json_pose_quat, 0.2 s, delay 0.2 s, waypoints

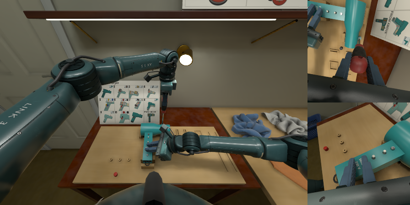R 373 25 815, 21 79 -57, 97 -26 0, 14. L 533 -54 972, 0 0 -100, 100 -7 0, 31. Base. Head 0 38. Camera 115 0 1289, 79 0 -61, 0 -100 0
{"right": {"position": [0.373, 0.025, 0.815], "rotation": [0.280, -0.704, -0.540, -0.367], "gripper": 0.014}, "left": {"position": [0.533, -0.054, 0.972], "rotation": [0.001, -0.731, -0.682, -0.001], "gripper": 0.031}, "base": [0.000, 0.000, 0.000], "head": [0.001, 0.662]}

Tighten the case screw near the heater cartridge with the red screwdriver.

{"right": {"position": [0.373, 0.024, 0.815], "rotation": [0.279, -0.705, -0.540, -0.366]}, "left": {"position": [0.532, -0.052, 0.970], "rotation": [0.002, -0.878, -0.478, 0.003], "gripper": 0.000}}
